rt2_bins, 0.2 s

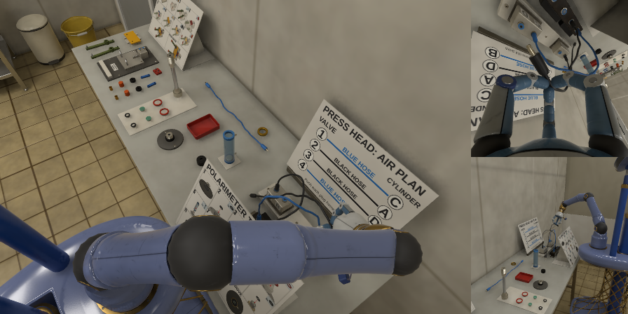R 532 -216 277, 23 51 -83, -21 86 46, 5, tips 0 -9 132, 10 6 133, -10 4 131. Base. Camera 160 -317 982, 35 47 -81, 80 -60 0

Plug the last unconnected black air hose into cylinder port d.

0 139 120 104 160 113 126 255 128 128 128 128 128 128 128 128 128 128 128 128
